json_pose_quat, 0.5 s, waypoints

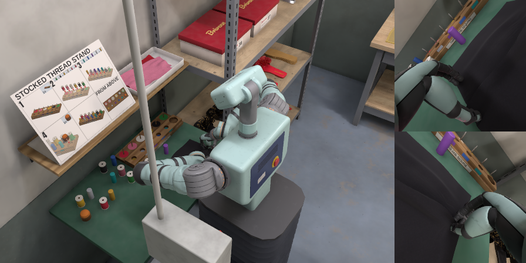R 379 -222 12, 1 2 -100, 100 0 1, 2, tips 13 33 104, 18 46 105, 4 48 105. L 360 -15 22, 3 0 -100, -100 -1 -3, 61, tips 12 1 104, 17 -73 105, 3 -73 105. Base. Camera -491 890 1544, 45 -54 -71, -78 -62 -2
{"right": {"position": [0.379, -0.222, 0.012], "rotation": [0.004, -0.706, -0.708, -0.007], "gripper": 0.002, "thumb": [0.013, 0.033, 0.104], "index": [0.018, 0.046, 0.105], "middle": [0.004, 0.048, 0.105]}, "left": {"position": [0.360, -0.015, 0.022], "rotation": [0.010, -0.709, 0.705, -0.013], "gripper": 0.061, "thumb": [0.012, 0.001, 0.104], "index": [0.017, -0.073, 0.105], "middle": [0.003, -0.073, 0.105]}, "base": [0.000, 0.000, 0.000]}

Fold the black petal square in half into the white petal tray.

{"right": {"position": [0.378, -0.222, 0.009], "rotation": [0.005, -0.706, -0.708, -0.006], "gripper": 0.004, "thumb": [0.013, 0.032, 0.104], "index": [0.018, 0.045, 0.105], "middle": [0.004, 0.049, 0.105]}, "left": {"position": [0.358, -0.015, 0.021], "rotation": [0.003, -0.709, 0.705, -0.003], "gripper": 0.054, "thumb": [0.013, -0.006, 0.104]}}
